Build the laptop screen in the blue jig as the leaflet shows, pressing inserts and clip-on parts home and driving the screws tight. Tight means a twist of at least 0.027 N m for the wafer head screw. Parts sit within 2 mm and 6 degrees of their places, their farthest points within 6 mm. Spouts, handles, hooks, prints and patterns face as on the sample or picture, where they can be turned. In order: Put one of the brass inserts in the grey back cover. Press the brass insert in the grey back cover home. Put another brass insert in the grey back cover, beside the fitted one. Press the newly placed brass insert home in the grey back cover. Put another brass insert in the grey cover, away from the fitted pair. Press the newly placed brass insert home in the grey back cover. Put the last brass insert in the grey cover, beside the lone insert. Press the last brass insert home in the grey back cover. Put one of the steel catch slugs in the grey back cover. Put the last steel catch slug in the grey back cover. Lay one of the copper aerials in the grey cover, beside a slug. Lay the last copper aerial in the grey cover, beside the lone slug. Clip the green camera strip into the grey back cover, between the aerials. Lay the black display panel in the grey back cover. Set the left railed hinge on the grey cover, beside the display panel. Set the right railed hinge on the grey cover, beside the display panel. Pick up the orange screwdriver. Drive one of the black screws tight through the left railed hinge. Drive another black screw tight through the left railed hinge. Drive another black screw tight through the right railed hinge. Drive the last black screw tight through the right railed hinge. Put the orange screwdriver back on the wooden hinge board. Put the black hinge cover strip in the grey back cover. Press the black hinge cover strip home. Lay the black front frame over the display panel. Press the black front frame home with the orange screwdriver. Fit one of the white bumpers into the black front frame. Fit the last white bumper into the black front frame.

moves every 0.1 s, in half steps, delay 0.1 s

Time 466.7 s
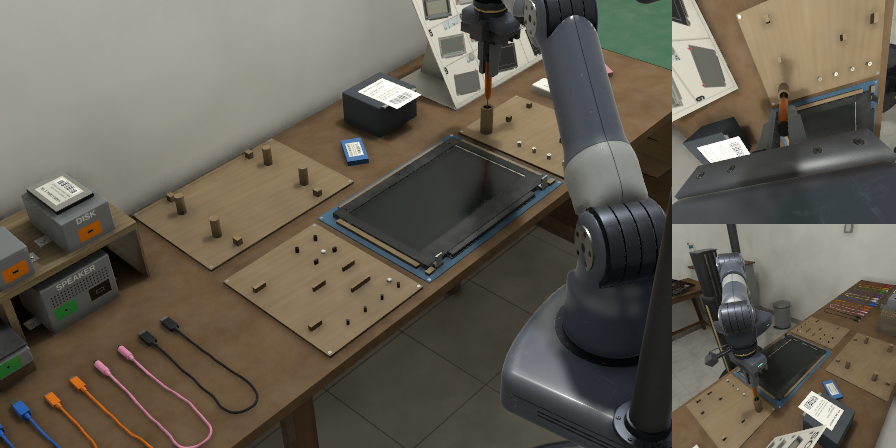C537 R561718660500600499569500427013e575649577

R501528497
R501528497
R500528500
R500526500
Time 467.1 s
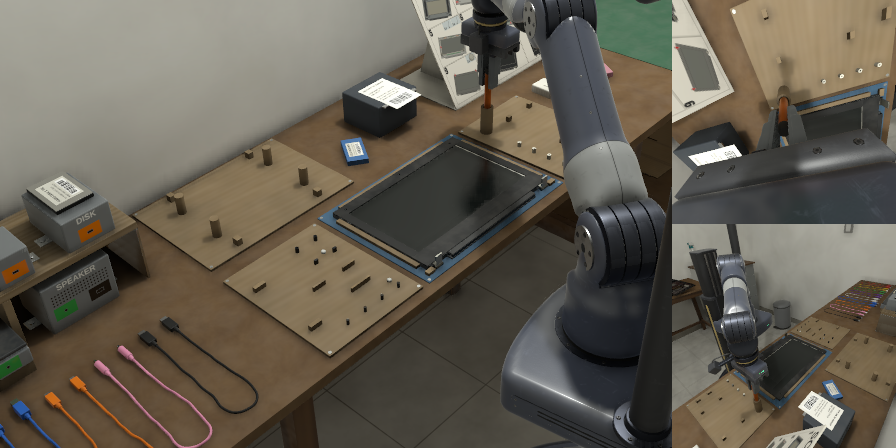C537 R561725660500600500569500428013e575650578

R499520498
R501508497
R501502497
hold
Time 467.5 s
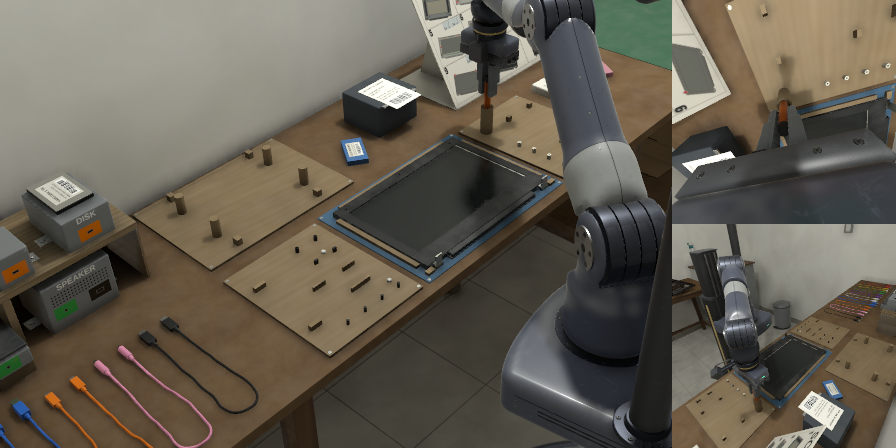C537 R561729660500600500569500428013e575651579

hold
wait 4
R501498497500500500513
hold
hold
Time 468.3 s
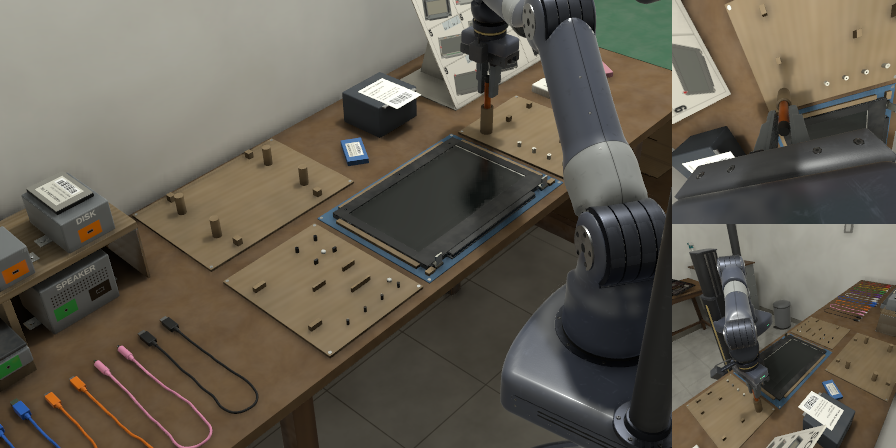C537 R561729660500600500569500428022e575651579

hold
hold
hold
hold
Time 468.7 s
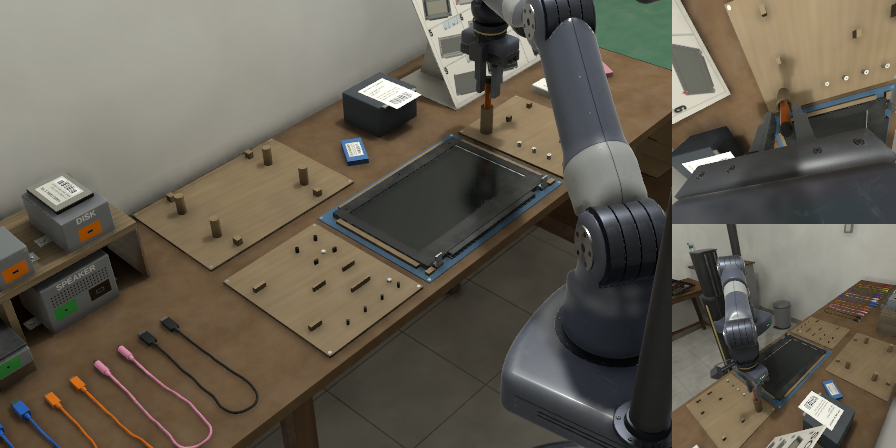C537 R561729660500600500569500428026e575651579

hold
R488496488500500500489
R476496475
R460496458
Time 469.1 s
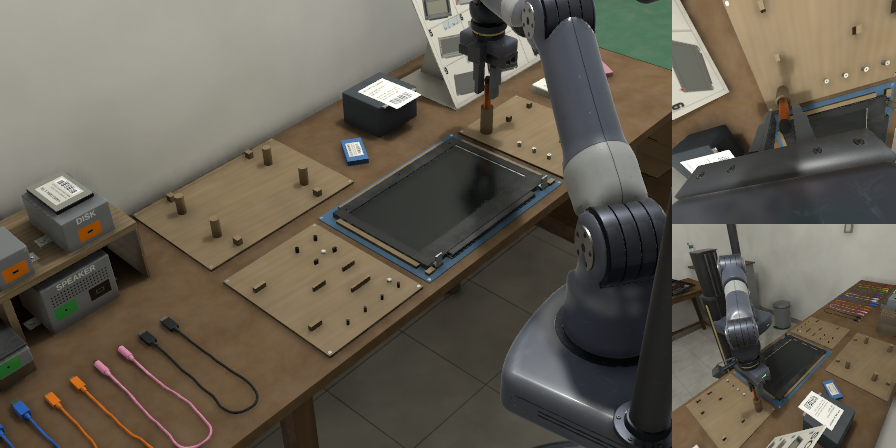C537 R559728658500600499569500428026e574650578

R448498444
R436500432
R431506425
R428510420
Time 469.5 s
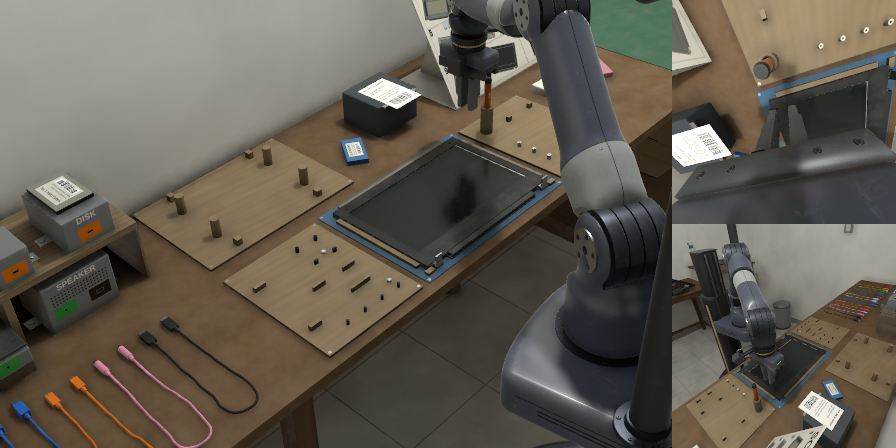C537 R547729646500600500569500428015e570642571

R429512422
R429512422
R431514421
R431514421
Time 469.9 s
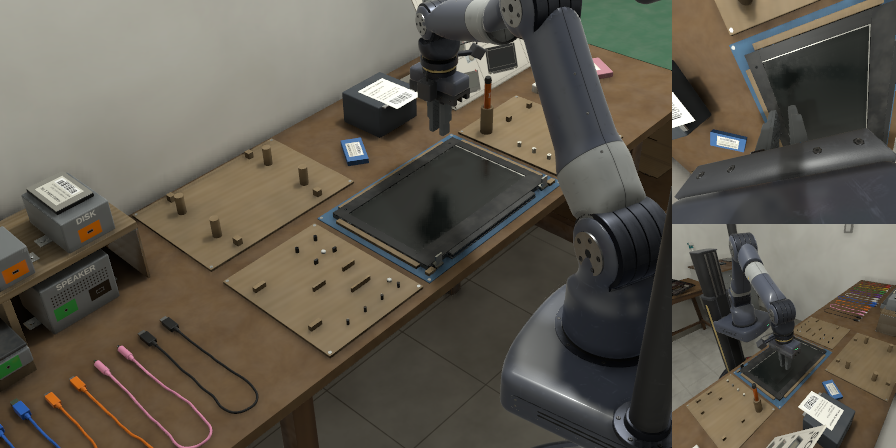C537 R531732629500600500569500428015e563635561

R432512423
R432512423
R431514421
R431514421
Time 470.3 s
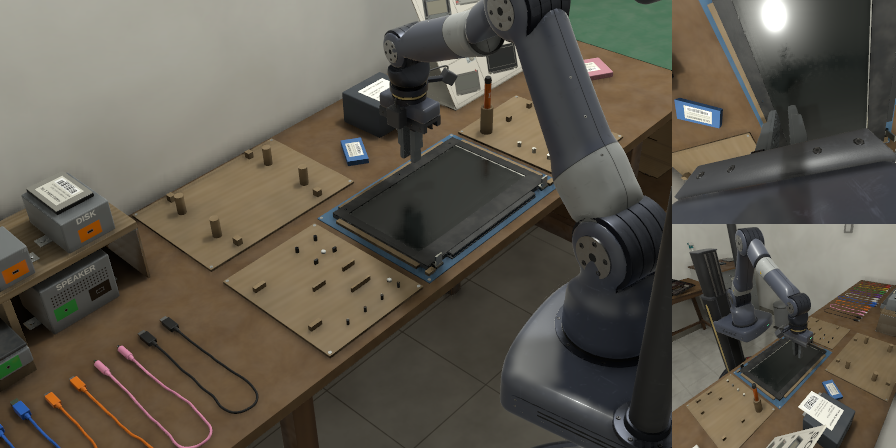C537 R516735612500600500569500428015e557631553

R429514422
R429514422
R431512421
R431512421
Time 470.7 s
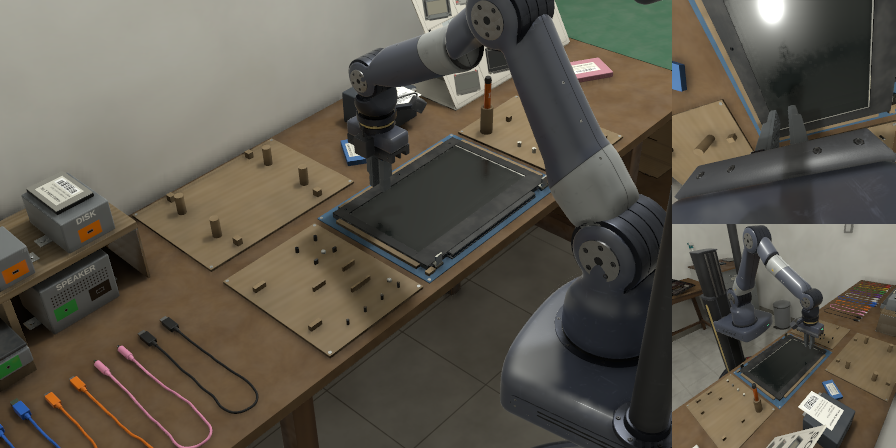C537 R501738594500600500569500428015e550630546

R430514424501498502500
R432514423
R432514423500500500500
R439512430
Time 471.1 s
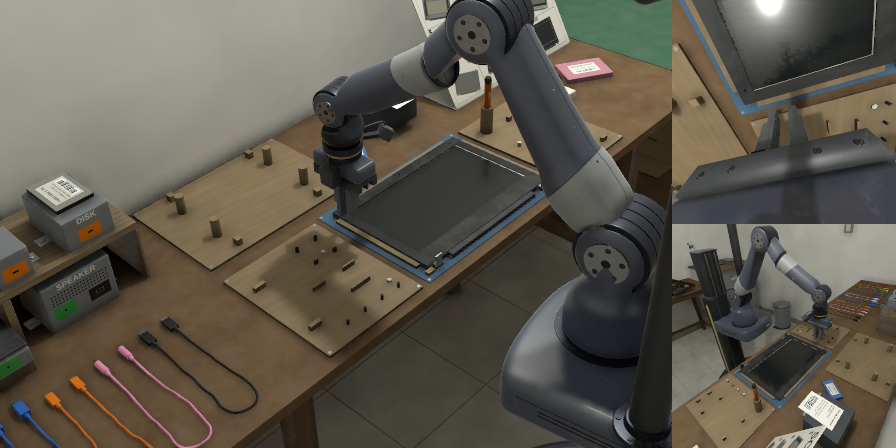C537 R486741577500600501570500428015e542631539

R449512443
R469514463
R485516480
R496508495
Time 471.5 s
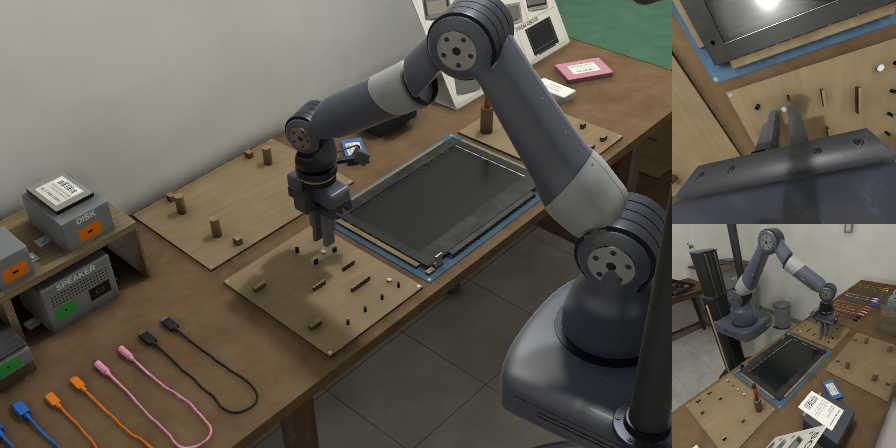C537 R476745566501600501569500428015e535634534

hold
hold
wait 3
R504500500
hold
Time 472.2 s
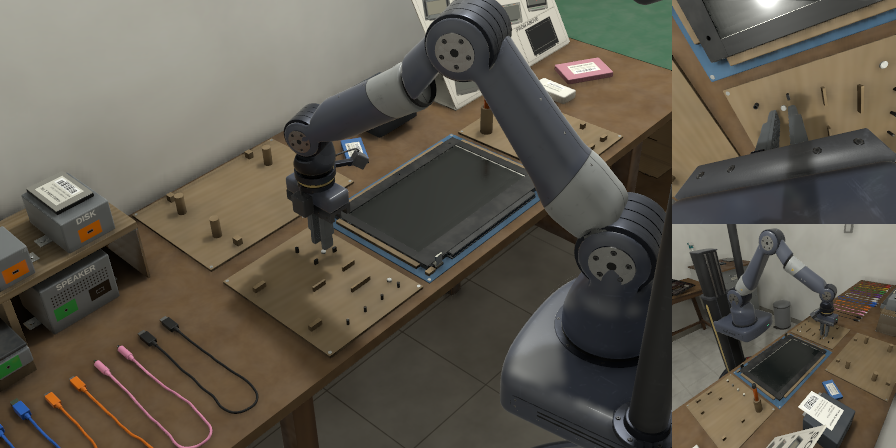C537 R476746566500600500569500428015e535634534

R503498501
hold
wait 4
R502510499
R500520500
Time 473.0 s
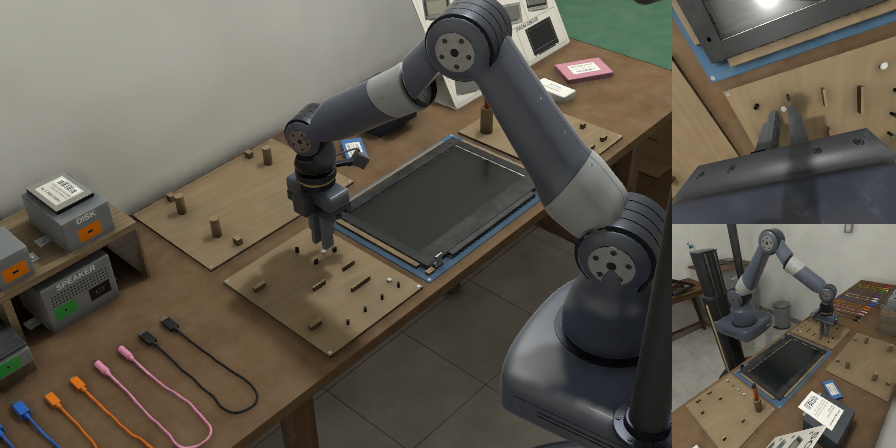C537 R476746566500600500569500428015e535634534

R500522500
R503516501
R503508501
hold
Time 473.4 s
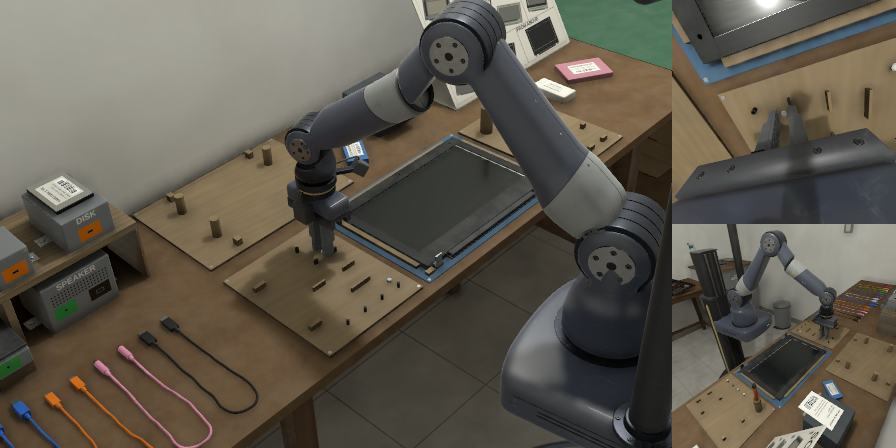C537 R476750566500600500569500428015e533636535

R502500499
R502500499500500500494
hold
R502498499500500500497
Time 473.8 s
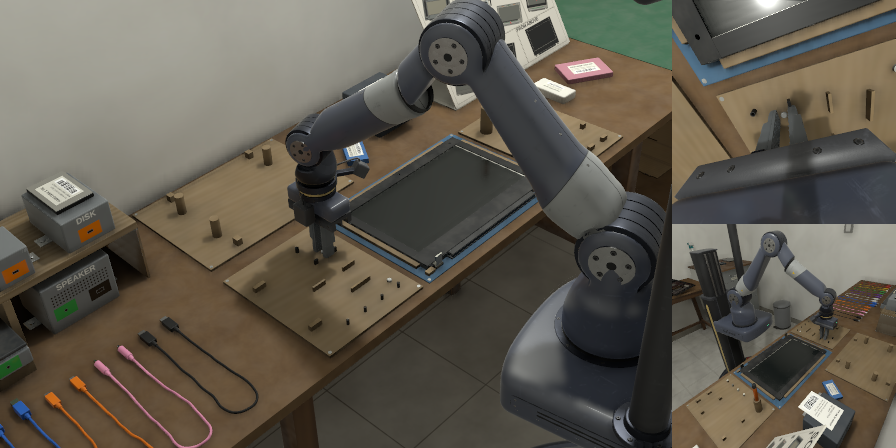C537 R476751567500600500569500428010e532637536

hold
R502498499500500500497
hold
hold
R503482501
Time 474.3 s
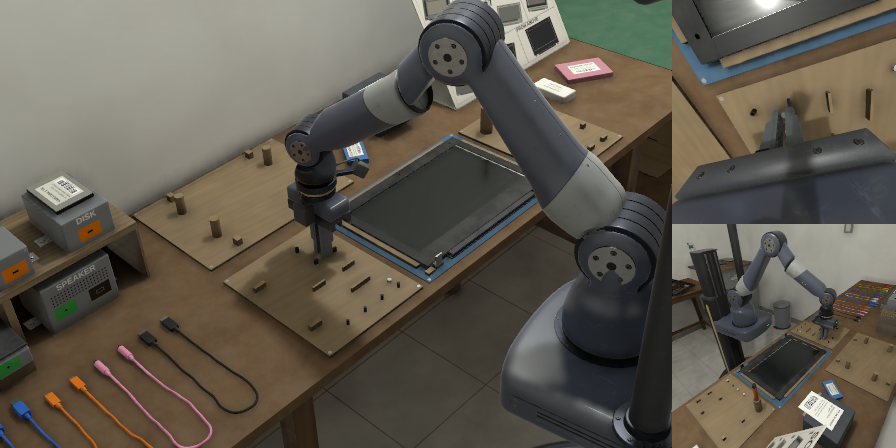C537 R476751566501600500569500428007e532637536

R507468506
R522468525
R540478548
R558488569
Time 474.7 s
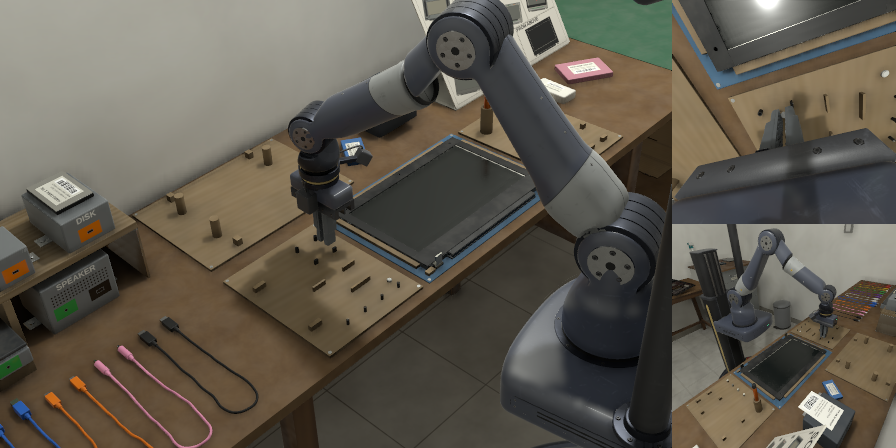C537 R479745570500600500569500428007e535634536

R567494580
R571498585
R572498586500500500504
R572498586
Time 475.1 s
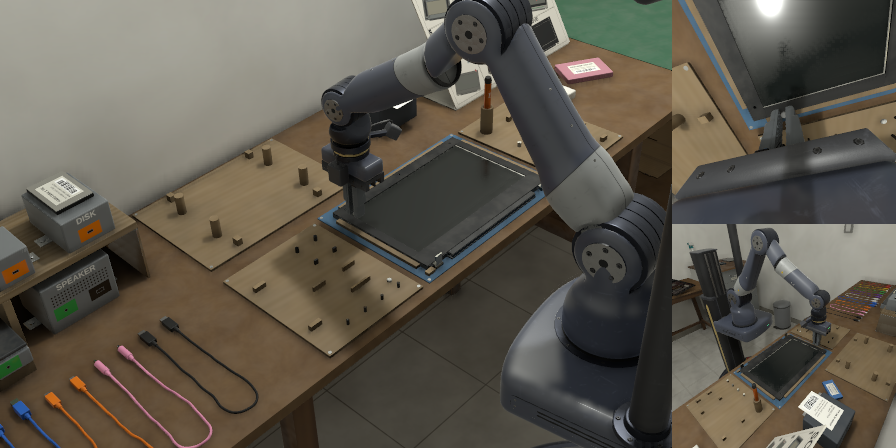C537 R493744588500600500569500428009e542633543

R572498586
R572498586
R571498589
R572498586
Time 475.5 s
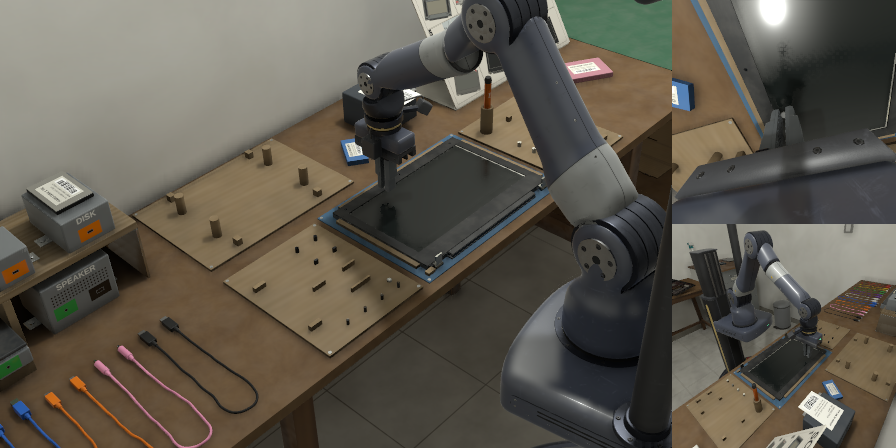C537 R508744607500600500569500428008e549635552

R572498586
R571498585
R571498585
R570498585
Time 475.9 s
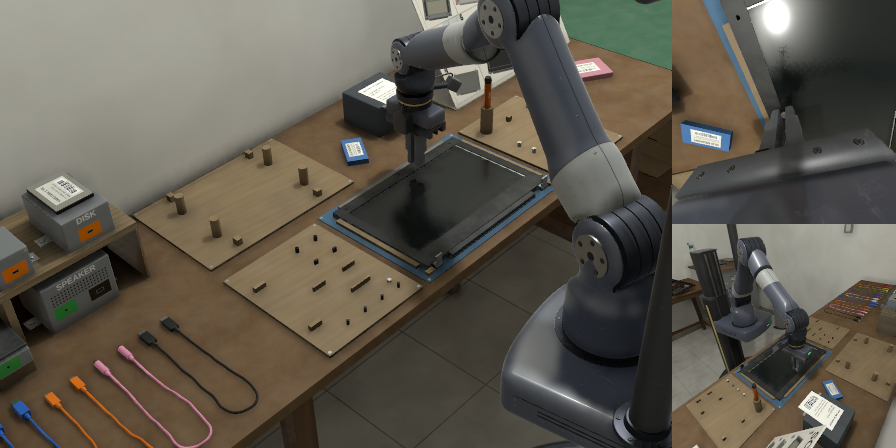C537 R523744626500600500569500428008e556639562

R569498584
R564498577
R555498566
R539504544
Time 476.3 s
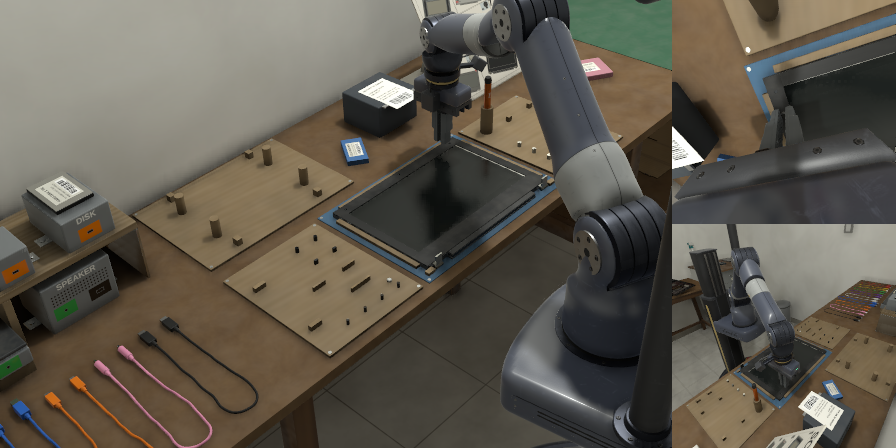C537 R537744644500600500569500428008e562646572

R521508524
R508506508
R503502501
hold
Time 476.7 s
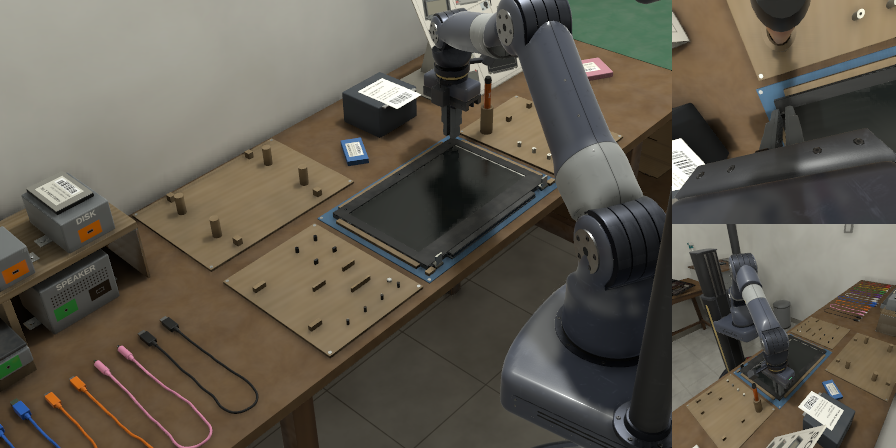C537 R541745649500600500569500428008e565650576

hold
hold
hold
R498496496
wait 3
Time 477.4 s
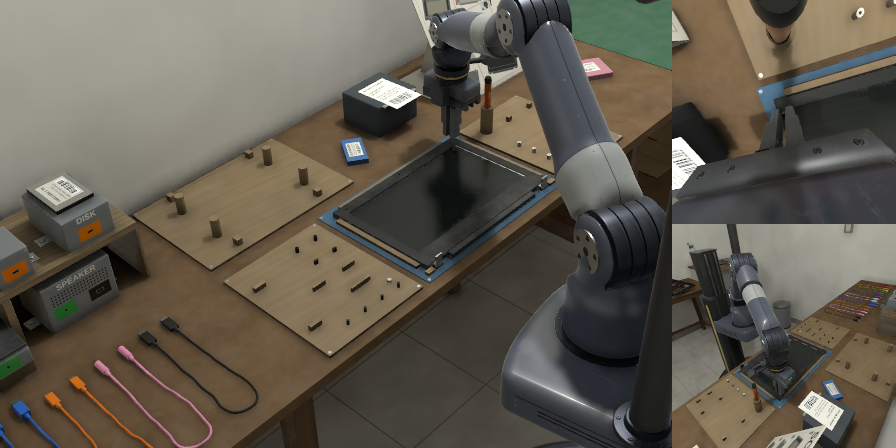C537 R541745649500600500569500428008e565650576

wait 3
R498508494
R494518492
R495518493
R498512496
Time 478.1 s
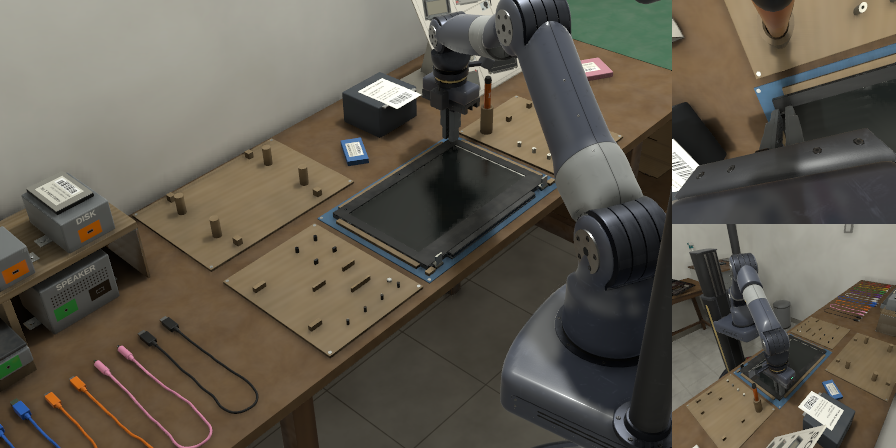C537 R540747648500600500569500428008e564650576

R500508496
R501506497
R501508497
R501512497
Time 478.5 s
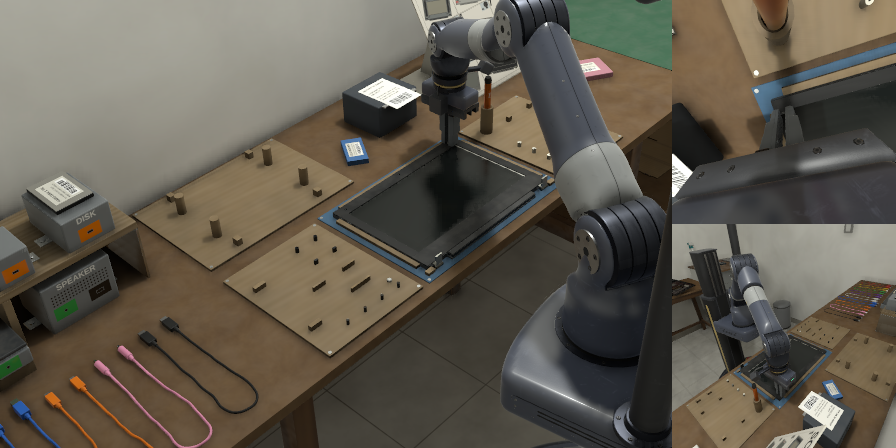C537 R540749648500600500569500428008e564651576

hold
hold
R501504497
R501500497500500500510
R501498497500500500505
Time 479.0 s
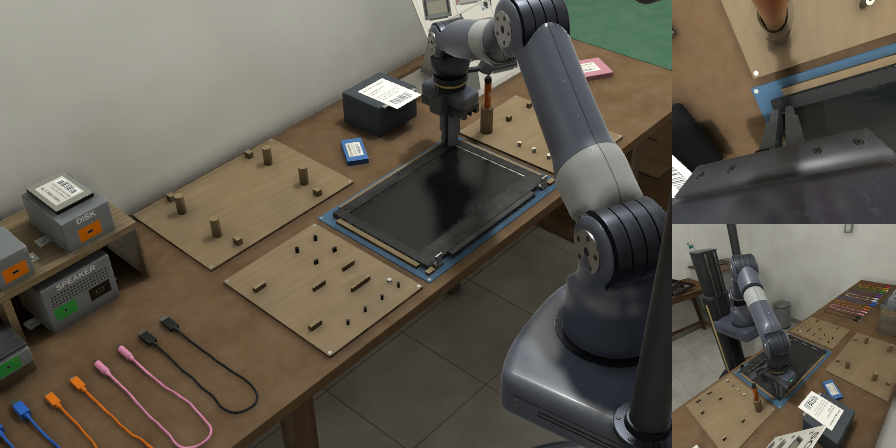C537 R540749648500600500569500428008e564651576

hold
hold
hold
hold
R499484498
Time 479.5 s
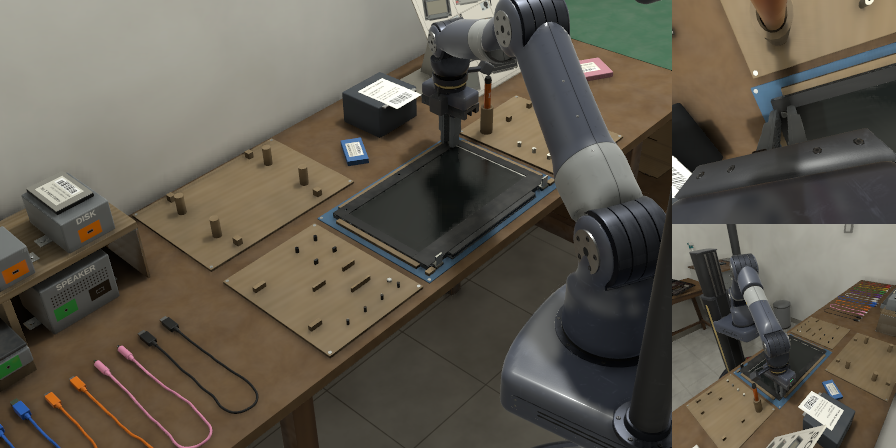C537 R540749648500600500569500428013e564651576

R498470494
R492470471
R482482444
R472488421
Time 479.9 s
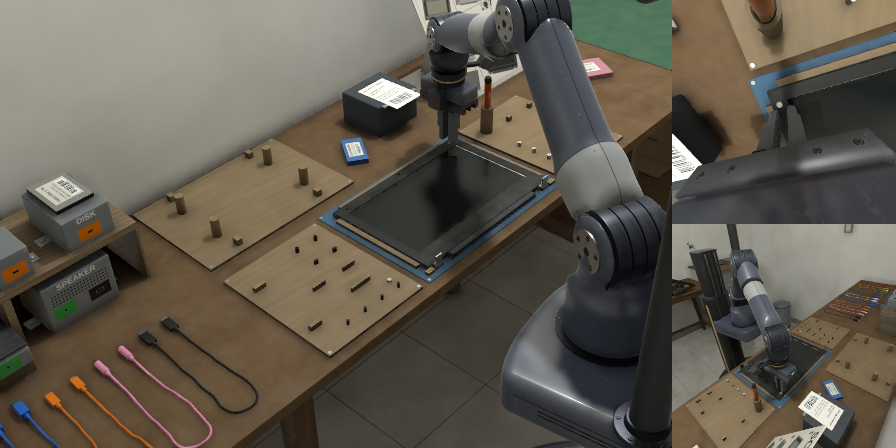C537 R539745643500600500569500428013e564647574

R467494408
R466498401
R465500400
R465498400
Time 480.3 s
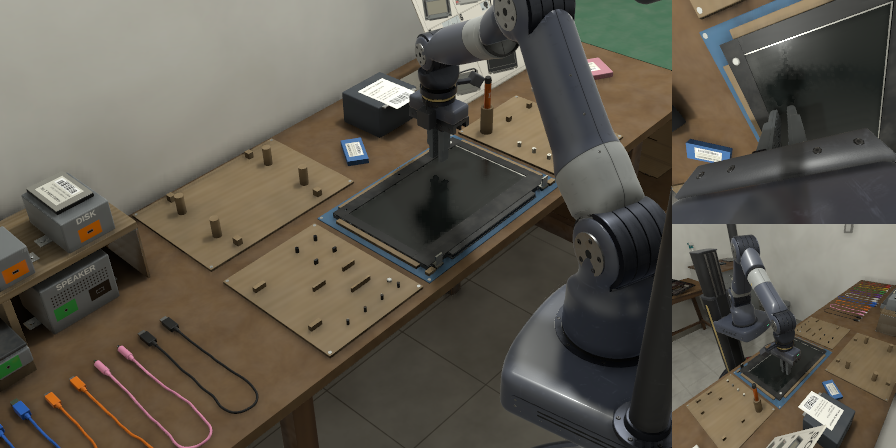C537 R532744623500600501569500428013e561637562

R466498401
R466498401
R465498400
R465498400
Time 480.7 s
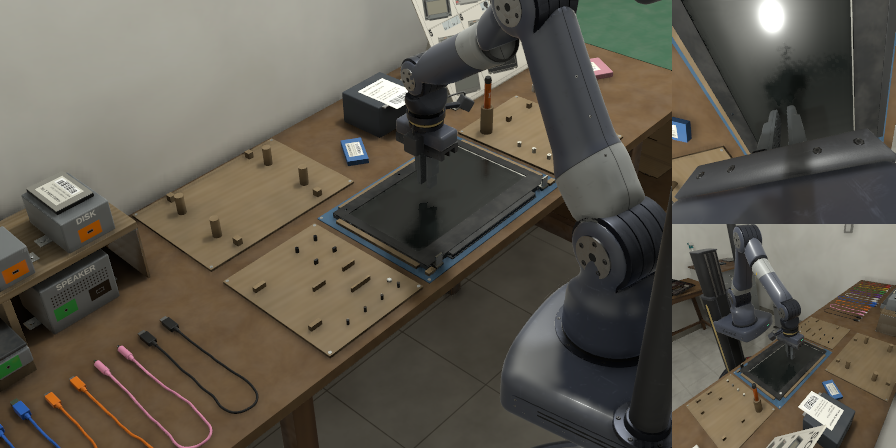C537 R524743602500600501569500428013e559629550

R464500402
R464500402
R466498401
R466498401
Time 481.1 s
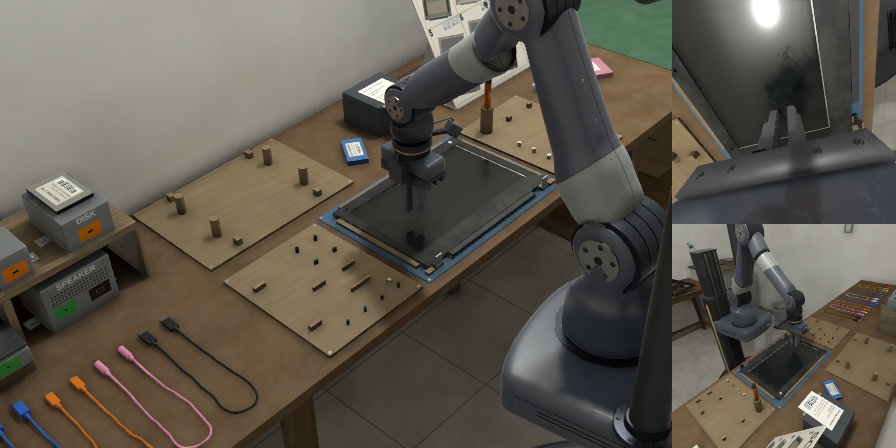C537 R517744580501600501569500428013e557624539

R465500400
R464500402
R467498403
R471498412
